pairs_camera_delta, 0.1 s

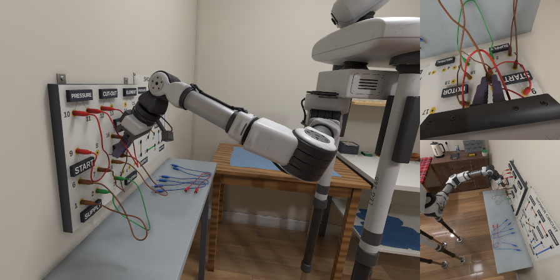R -248 32 636, -62 74 27, -14 23 -96, 10. Base. Camera 1247, 6 -97 -24

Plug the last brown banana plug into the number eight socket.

position x=-8 y=-1 z=+1 rotation rx=-0.1 ry=+0.0 rz=+0.3 grip=-10 | base forward=+0 left=+0 turn_left=+0.0
